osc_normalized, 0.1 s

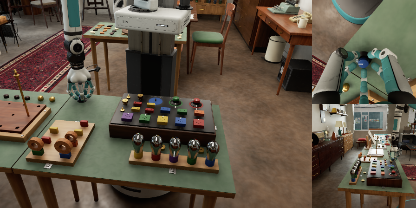R 367 -210 28, 0 0 -100, 100 0 0, 42, tips 0 -29 146, 27 -9 146, 17 23 146, -17 23 146, -27 -9 146. Base. Camera 1265 424 633, -82 -23 -53, -29 96 3

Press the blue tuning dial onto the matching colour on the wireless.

[-0.001, -0.004, 0.000, 0.000, 0.000, 0.000, 0.48, 0.000, 0.000, 0.000, 0.000, 0.000, 0.000, -0.005, -0.007, 0.003, 0.000, 0.000, 0.000, 0.000, 0.000, 0.000, 0.000, 0.000, 0.000]
